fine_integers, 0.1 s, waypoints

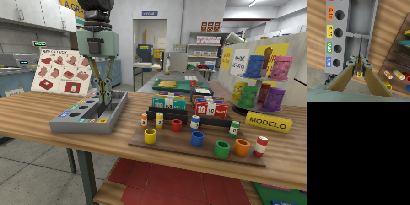R 664 -192 94, 0 0 -100, 21 -98 0, 3. Camera 189 -479 275, 92 17 -34, 20 -98 4
66352,-19174,9359,31227,3396,4,277

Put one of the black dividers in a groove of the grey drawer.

66343,-19170,9030,31226,3396,2,0
